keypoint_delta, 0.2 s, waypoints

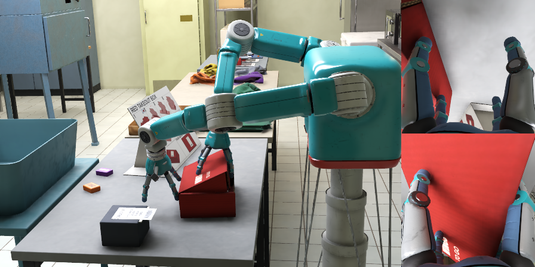R 21 604 1678, -13 99 1, 67 9 -73, 126, tips 0 -74 123, 73 0 123, 0 72 123, -75 0 122. L -153 645 1623, 5 96 27, -74 22 -64, 126, tips 0 72 123, 73 0 123, 0 -71 125, -73 0 123. Base. Camera 714, -1 28 96, 100 4 0

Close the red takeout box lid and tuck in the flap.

R498507501509503494496498505t500508503i491500503m500495502r510500504 L502501502501501501504499497t500500499i500500500m500483488r500500500
